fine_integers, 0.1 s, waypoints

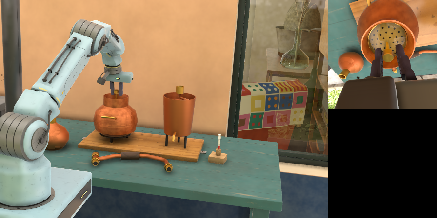R 103 690 217, 0 21 -98, 100 0 0, 23. Camera 640 -1081 669, -18 95 -27, 98 20 5
10312,68994,21735,-21149,-21048,-2284,2339

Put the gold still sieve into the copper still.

10331,69000,21800,-21132,-21025,-2301,3094
